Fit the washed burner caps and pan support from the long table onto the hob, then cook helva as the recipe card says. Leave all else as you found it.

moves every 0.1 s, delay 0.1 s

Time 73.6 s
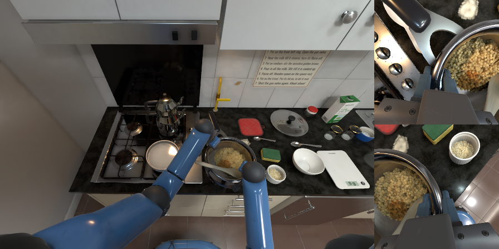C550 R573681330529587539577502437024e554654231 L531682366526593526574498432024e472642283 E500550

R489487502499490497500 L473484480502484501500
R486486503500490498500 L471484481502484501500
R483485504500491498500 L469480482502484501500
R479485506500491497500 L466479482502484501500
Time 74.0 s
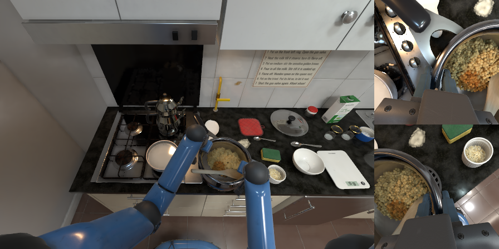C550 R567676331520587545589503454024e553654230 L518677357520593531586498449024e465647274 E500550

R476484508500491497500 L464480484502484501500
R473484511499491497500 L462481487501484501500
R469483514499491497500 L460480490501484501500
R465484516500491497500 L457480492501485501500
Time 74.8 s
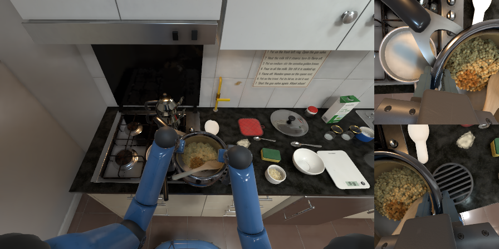C550 R538664343503587549599502490024e552655249 L483664350507593536599498484024e454652265 E500550

R457490512500497498500 L455488499501490502500
R456492511501498498500 L455490500501491502500
R456494510501500498500 L455492502501493502500
R456495509501501498500 L455493503501494502500
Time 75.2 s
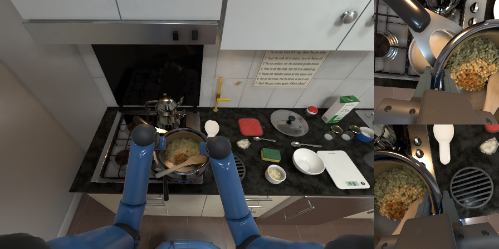C550 R519661349499587549600502499024e546653259 L464661350504593536600498493023e449652264 E500550

R456496508501501498500 L455494503501495502500
R456497507 L455495504501495502500
R456498506501502498500 L455496504
R456498507 L455496504501496503500
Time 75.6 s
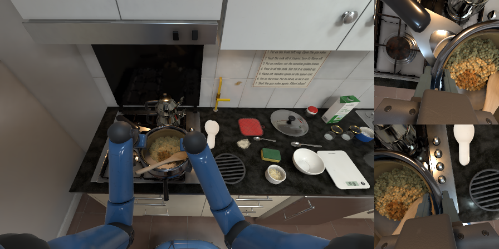C550 R500660353497587549600502502024e537650267 L445660353504593536600497496023e445652266 E500550

R456498507501502498500 L455495504501495503500
R456497507501502498500 L455495504
R456497506501502498500 L455495504
R456497506 L455496504501496503500
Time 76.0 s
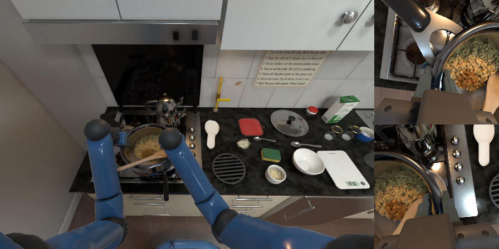C550 R478661357496587549600502504024e527645274 L422661356503593536600497498023e439650270 E500550

R457498507501502498500 L456495504501495503500
R457498507 L456496504
R460499507501502498500 L458497504501496503500
R462501507 L461499504501496503500
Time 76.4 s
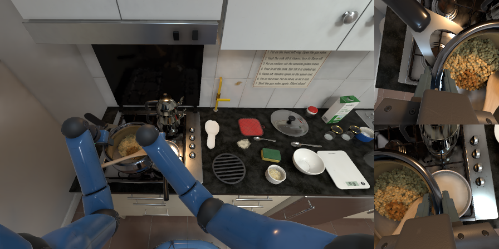C550 R461661360496587549600502505024e515637279 L405661358503593537600497500023e431648275 E500550

R467505507501502498500 L466503505501496503500
R472508507 L471506506501496503500
R478513507 L477511506
R483517508501502498500 L482514506
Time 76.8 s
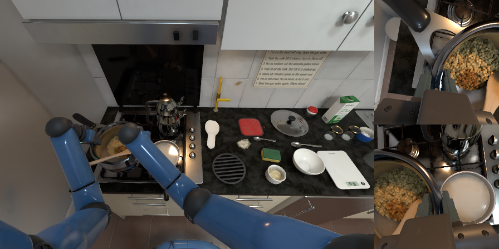C550 R446665364495587549600502507024e507630284 L391665361502593537600497501023e426646277 E500550

R489521508 L488519506501496503500
R493523508 L492521507
R496522506 L495520506
R498518504500503498500 L497517504
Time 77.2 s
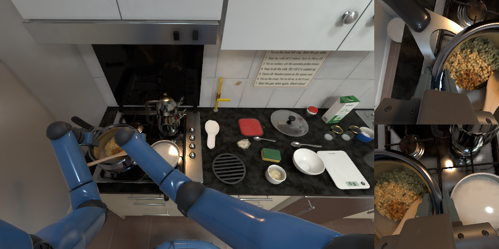C550 R440678369494587550600502508024e504625286 L385677365501593537600498502023e425645277 E500550

R501514501 L499513501
R502510499 L501508499501497502500
R503504498 L501502498
hold
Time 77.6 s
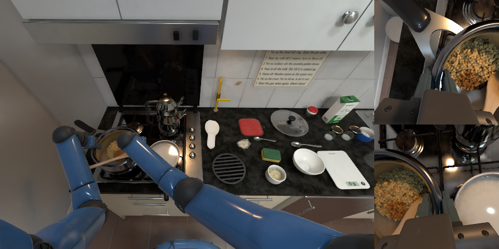C550 R440683370494586550600502508024e503624287 L384683366501593538600498503023e425646277 E500550

hold
hold
hold
R503501499500504498522 L501501500499497503523
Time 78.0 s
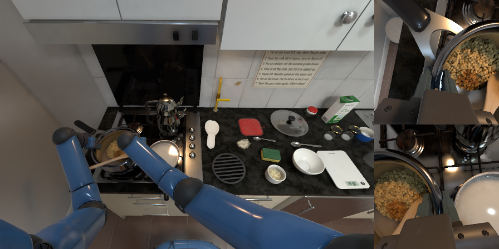C550 R439683370494586550600502509024e503624288 L384683366501592538600497503023e425646277 E500550

hold
hold
hold
hold
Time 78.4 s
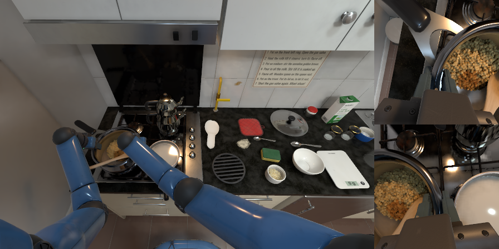C550 R439683370494586550600502508032e502624288 L384683366500592538600498503037e425646278 E500550

R502500500499502498500
hold
hold
hold
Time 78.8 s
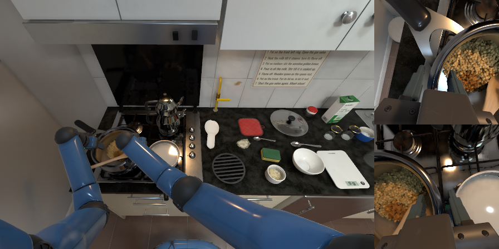C550 R440683370497587550600500505046e501623288 L384683366498593537600500505046e426646277 E500550

hold
R501500500
R501497500 L500498500
R501479500 L500490500
R504462501501501500500 L500481500
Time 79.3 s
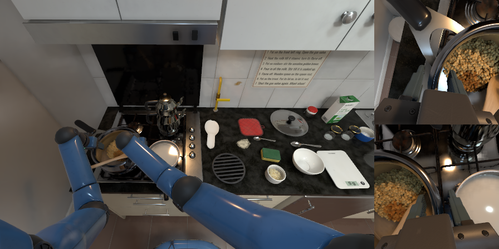C550 R440679370497587550600500505046e502623288 L384682366498593537600500505046e426646277 E500550

R515463504502503502500 L501477499
R528475507502505504500 L502476499
R539486510503508506500 L504478499501500500500
R547493513504510508500 L507481498
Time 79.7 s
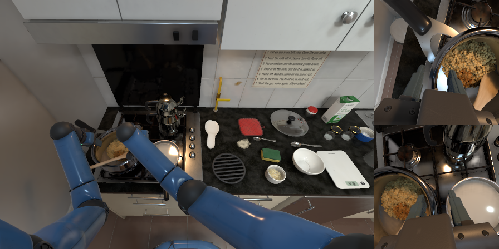C550 R448667372496585552600505500046e510630287 L385673366498593538600500505046e425645279 E500550

R550497514505510508500 L510484496502500500500
R550497514505510508500 L512485494503500500500
R549497513504510508500 L515487493503500500500
R549497513504510507500 L518489492503500500500
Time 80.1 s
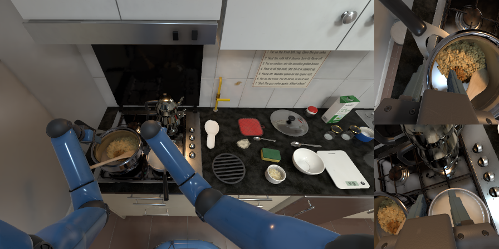C550 R472666379494580559597519484046e523640283 L390665363498591541600500506046e427647276 E500550

R549497514505510507500 L518490492504500500500
R549496514505510508500 L519491492504499500500
R550496513504511508500 L519490492503499500500
R550497513504511507500 L519490492503500500500
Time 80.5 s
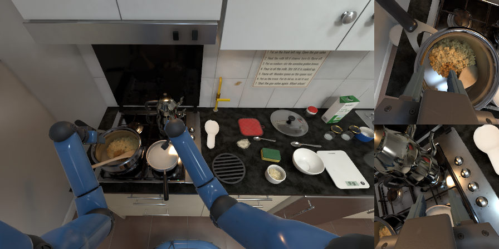C550 R492664384494576565591531472046e534645280 L397662360497589546600500506046e432649271 E500550

R550497513505510507500 L519491492504500500500
R549496514505510508500 L519491491504500500500
R549496513505510508500 L519490491504500500500
R550496513505510507500 L519490492504500500500
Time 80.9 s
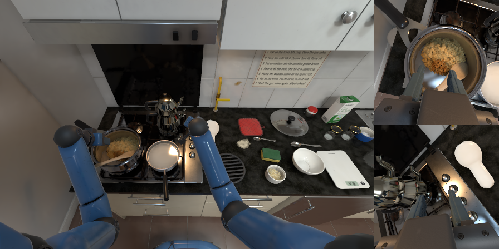C550 R514663390496571571581543461046e543648277 L406657356497586551600500507046e436652266 E500550

R550496513504510507500 L518490492503500500500
R550496514504510508500 L519490491503499500500
R550497513505510508500 L519490492504499500500
R550497513505510508500 L519491492504500500500
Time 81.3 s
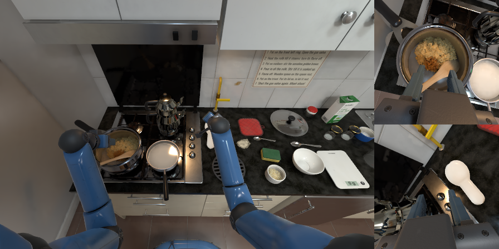C550 R536661396499566575569555453046e549648277 L414653353496583555600500508046e440653260 E500550

R550496513504510508500 L518490491504500500500
R550496513504510507500 L519490491504500500500
R550496512505511507500 L519490492504500501500
R550496513505511508500 L518490492504500501500
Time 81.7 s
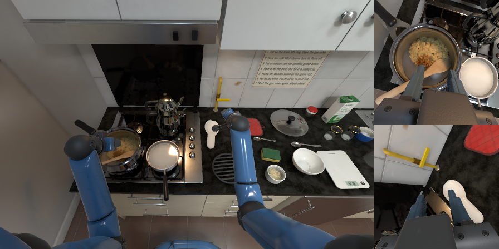C550 R558660402503560580554566448046e555648279 L422649349495580560600500508046e443654255 E500550

R550496513504510508500 L519490492503500500500
R550496512504510507500 L519490492503500500500
R550496513505510507500 L519491492504500500500
R547497512505509507500 L517491492504499500500
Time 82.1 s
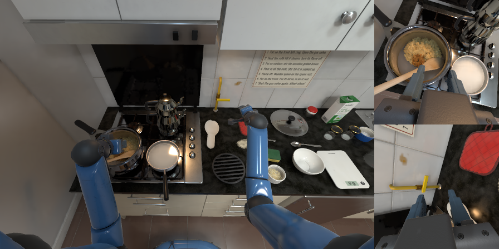C550 R580658407509556583537575445046e562645283 L431644345495576565600500508046e445655250 E500550

R529497507503506505500 L510494495
R509499501 L503498498
hold
L499500500
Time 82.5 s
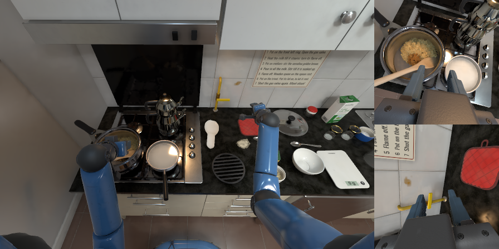C550 R590658410511553584528579446046e564644285 L434642344494574567600500509046e445655248 E500550

R499499500
hold
B502498504
B509495516
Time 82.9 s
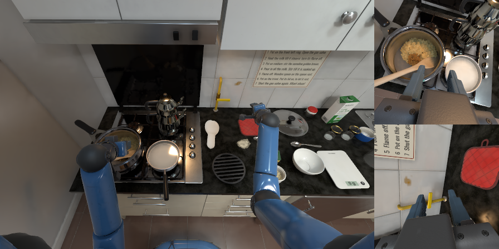C550 R591658410512553584529579446046e565644285 L435642344494574567600500509046e446655248 E500550

B517490531
B524486541
B525485543
B522488537
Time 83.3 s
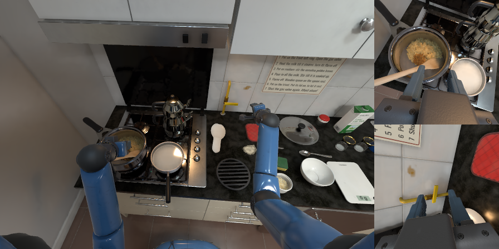C550 R591657410512553584529579446046e565644288 L435642344494574567600500509046e446655250 E500550

B514493525
hold
hold
hold
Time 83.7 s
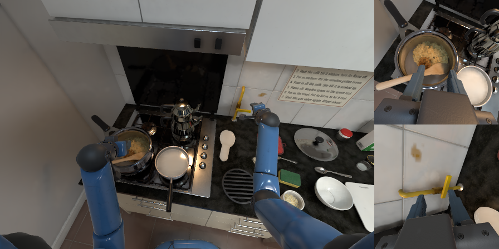C550 R590659409512554583529579445046e564644282 L434643343494575566600500509046e445655246 E500550

hold
hold
hold
hold
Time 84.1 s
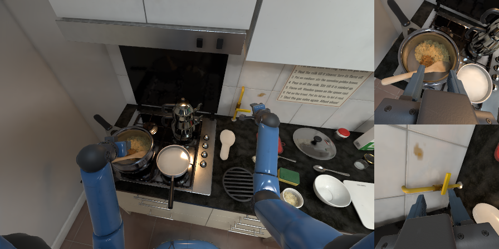C550 R591657410512553584529579446046e565644286 L435642344494574567600500509046e446655249 E500550

hold
hold
hold
R501511507502504506496
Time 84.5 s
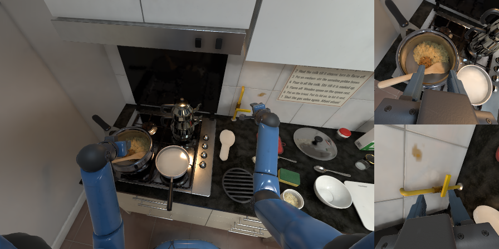C550 R591658410512553584529579446046e565644285 L434642344494574567600500509046e446655248 E500550

R503526518503509512500
R504533522504510514500
R504532522504510513500
R504529521503509512500
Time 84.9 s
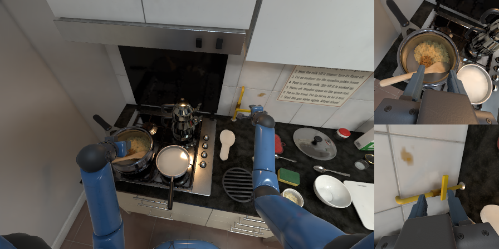C550 R592669417513551585509585448042e565641290 L434642344494574567600500509046e445655248 E500550

R503525520503508511500
R503522522503506507500
R504518524501503503500
R503514521
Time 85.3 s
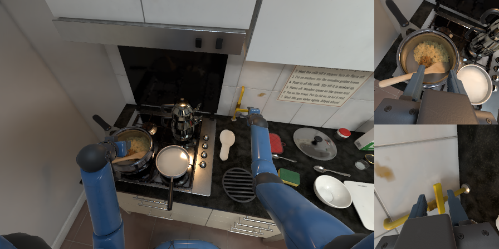C550 R594680427515549586492587451042e568631303 L434642344494574567600500509046e445655249 E500550

R502510515
R501505508
hold
hold
